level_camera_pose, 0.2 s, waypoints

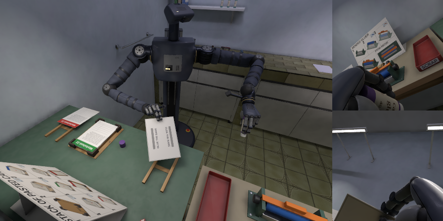R -32 531 614, 34 12 -93, 2 -99 -12, 0, tips 15 40 124, 23 52 126, 6 52 125, -10 42 56, -22 41 51. L 398 563 571, -8 90 -43, 16 44 89, 23, tips 15 -28 124, 24 -66 125, 6 -67 125, -10 -43 56, -22 -42 51. Base. Camera 1506, 0 61 79, 100 -1 0
R492633403534512407502401488000t500500500i500500500m500500500r500500500l500500500 L600641393492590457516544589023t500500500i500500500m500500500r500500500l500500500 B500500500

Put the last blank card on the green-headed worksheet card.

Rt503517494i498490496m499490495l501499501 L599641393492590457516544589008t501489497i499504499m500505498 B509499433
